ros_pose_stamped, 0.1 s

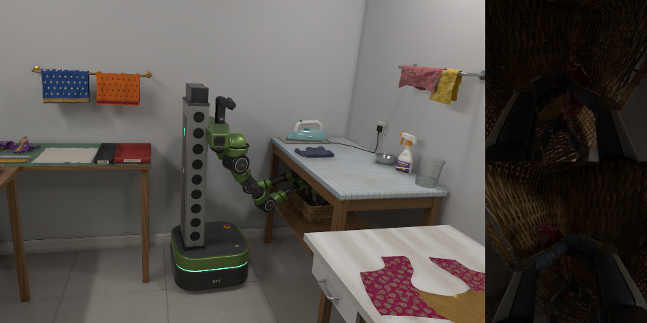R 766 -39 475, 35 7 -93, -94 2 -35, 0, tips 0 -6 143, 12 6 145, -12 7 146. L 767 70 473, 35 -7 -94, 94 0 35, 0, tips 0 6 143, 12 -7 145, -12 -7 145. Base. Camera -488 -2148 1478, 29 91 -30, 96 -28 6
right_pose: {position: {x: 0.7658, y: -0.0385, z: 0.4746}, orientation: {x: -0.694, y: 0.696, z: -0.099, w: 0.151}}
right_gripper: {position: 0.0000}
right_thumb: {thumb_x: 0.0000, thumb_y: -0.0061, thumb_z: 0.1433}
right_index: {index_x: 0.0115, index_y: 0.0063, index_z: 0.1450}
right_middle: {middle_x: -0.0115, middle_y: 0.0069, middle_z: 0.1456}
left_pose: {position: {x: 0.7673, y: 0.0698, z: 0.4729}, orientation: {x: 0.700, y: 0.691, z: 0.100, w: 0.150}}
left_gripper: {position: 0.0000}
left_thumb: {thumb_x: 0.0000, thumb_y: 0.0057, thumb_z: 0.1427}
left_index: {index_x: 0.0115, index_y: -0.0070, index_z: 0.1449}
left_middle: {middle_x: -0.0115, middle_y: -0.0068, middle_z: 0.1451}
base: {forward: 0.0000, left: 0.0000, turn_left: 0.000}

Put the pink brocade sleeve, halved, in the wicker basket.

right_pose: {position: {x: 0.7536, y: -0.0390, z: 0.4614}, orientation: {x: -0.698, y: 0.702, z: -0.072, w: 0.125}}
right_thumb: {thumb_x: 0.0000, thumb_y: -0.0012, thumb_z: 0.1407}
right_index: {index_x: 0.0115, index_y: 0.0015, index_z: 0.1430}
right_middle: {middle_x: -0.0115, middle_y: 0.0012, middle_z: 0.1433}
left_pose: {position: {x: 0.7543, y: 0.0700, z: 0.4596}, orientation: {x: 0.703, y: 0.697, z: 0.074, w: 0.123}}
left_gripper: {position: 0.0002}
left_thumb: {thumb_x: 0.0000, thumb_y: 0.0009, thumb_z: 0.1407}
left_index: {index_x: 0.0115, index_y: -0.0032, index_z: 0.1434}
left_middle: {middle_x: -0.0115, middle_y: -0.0019, middle_z: 0.1431}
base: {forward: 0.0000, left: -0.0002, turn_left: 0.000}
